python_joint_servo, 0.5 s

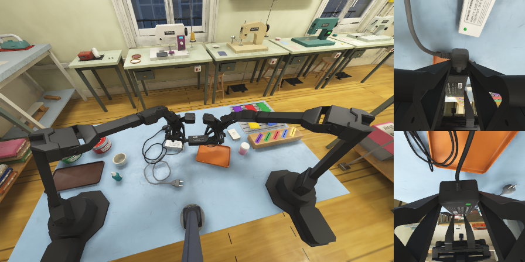R joints 42 8 112 43 39 -73, 333 -100 108, 4 62 -78, -100 7 1, 48. L joints 53 27 75 16 62 -48, 348 12 116, -3 -37 -93, 100 -8 0, 25. Camera -83 -9 665, 65 -7 -76, -11 -99 0
right.servo_j([0.741, 0.137, 1.955, 0.757, 0.679, -1.274])
right.gripper.move(0.048)
left.servo_j([0.916, 0.471, 1.312, 0.282, 1.085, -0.830])
left.gripper.move(0.025)

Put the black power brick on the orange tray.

right.servo_j([0.742, 0.134, 1.961, 0.760, 0.673, -1.276])
right.gripper.move(0.043)
left.servo_j([0.920, 0.478, 1.302, 0.281, 1.086, -0.823])
left.gripper.move(0.020)
